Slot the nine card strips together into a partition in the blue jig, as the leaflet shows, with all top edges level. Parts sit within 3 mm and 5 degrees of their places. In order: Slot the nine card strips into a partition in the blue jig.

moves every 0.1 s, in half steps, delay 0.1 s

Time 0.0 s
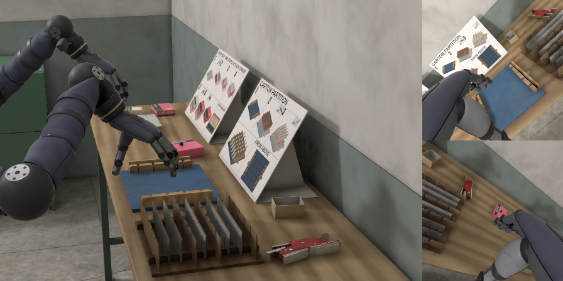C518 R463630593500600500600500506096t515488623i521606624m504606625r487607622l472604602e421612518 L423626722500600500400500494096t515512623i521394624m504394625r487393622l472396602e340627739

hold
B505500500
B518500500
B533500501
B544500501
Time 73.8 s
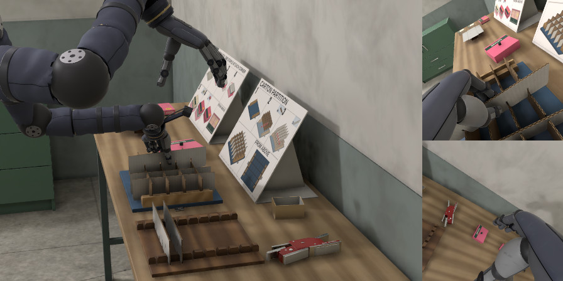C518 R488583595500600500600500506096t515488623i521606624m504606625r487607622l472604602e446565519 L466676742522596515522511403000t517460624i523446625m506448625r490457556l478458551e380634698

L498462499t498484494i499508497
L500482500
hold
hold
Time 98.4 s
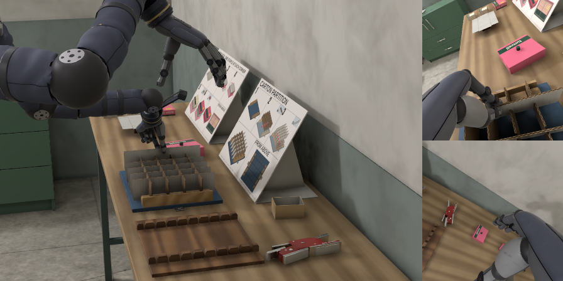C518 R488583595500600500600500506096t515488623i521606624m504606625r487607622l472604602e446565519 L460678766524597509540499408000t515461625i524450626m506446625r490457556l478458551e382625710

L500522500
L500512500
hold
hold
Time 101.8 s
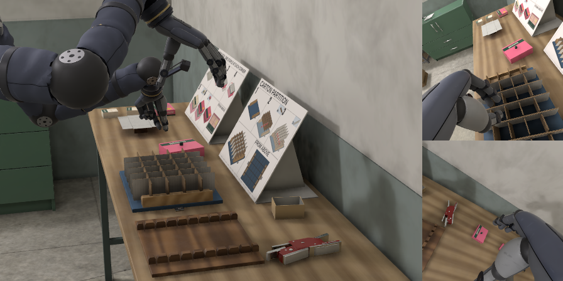C518 R488583595500600500600500506096t515488623i521606624m504606625r487607622l472604602e446565519 L464647728524597509540499408013t515468624i523439626m506439625r490460566l479461560e387628704

hold
hold
hold
hold
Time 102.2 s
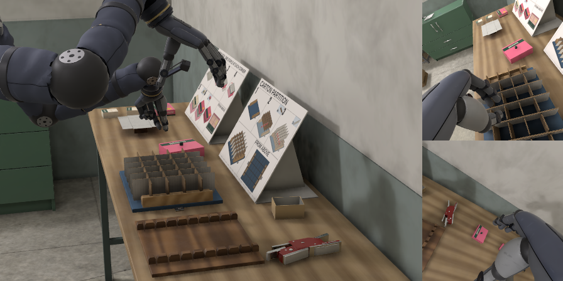C518 R488583595500600500600500506096t515488623i521606624m504606625r487607622l472604602e446565519 L464647728524597509540499408013t515468624i523439626m506439625r490460566l479461560e387628704

done
